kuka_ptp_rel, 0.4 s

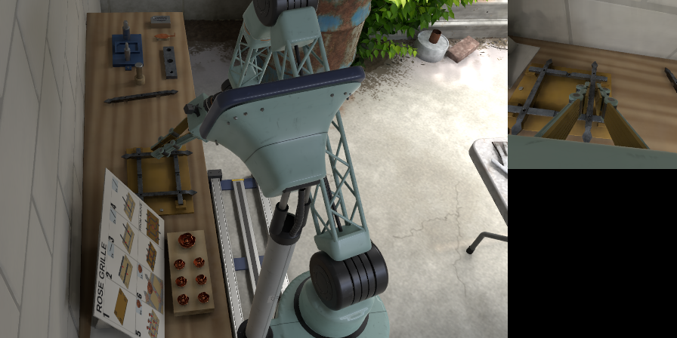R joints -14 45 120 90 43 21, 665 400 804, 1 71 -71, 100 -1 0, 13. Torso joints 31. Base. Camera -533 453 2185, 61 -19 -77, -17 -98 11

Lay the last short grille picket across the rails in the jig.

PTP_REL {A1 -0.08, A2 0.20, A3 0.12, A4 0.42, A5 -0.02, A6 -0.47}
GRIP(0.0)
